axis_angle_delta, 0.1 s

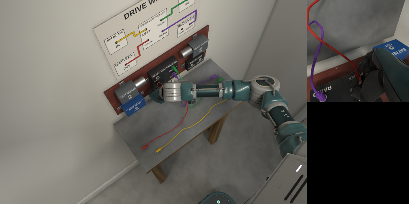R 674 -142 155, 75 -49 -44, 0 67 -74, 7, tips 20 30 107, 18 60 108, 6 44 64, -10 43 57, -22 42 52. Base. Camera 180 146 1112, 42 -19 -89, -60 -79 -12

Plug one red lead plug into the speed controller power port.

position: -0.5 0.1 0.0; rotation: 0.03 0.51 -0.86 0.1; gripper: 1.3; thumb: -0.2 -0.2 0.0; index: -0.1 0.5 0.0; middle: 0.0 0.0 0.6; ring: 0.0 -0.1 0.5; little: 0.1 -0.2 0.4
base: 0.0 0.0 0.0
